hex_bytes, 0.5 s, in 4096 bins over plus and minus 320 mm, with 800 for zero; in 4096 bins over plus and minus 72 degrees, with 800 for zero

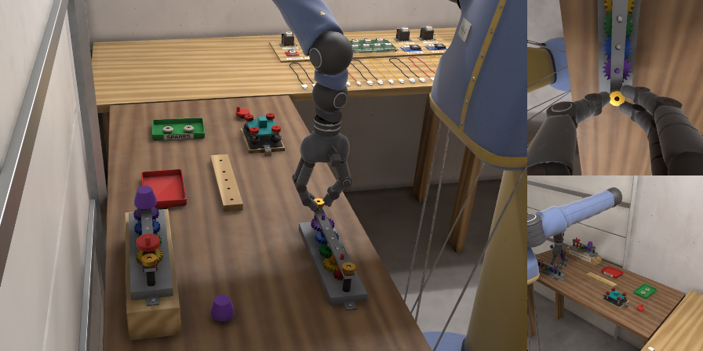R 149 818 1314, -2 100 -1, -99 -2 -16, 15, tips 0 -19 176, 15 18 178, -15 18 177. Base. Camera 915, 1 50 87, 100 -2 0

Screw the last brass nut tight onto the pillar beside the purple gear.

7FD803819801800855FF78008018088007F87FF8007F27FD800800800
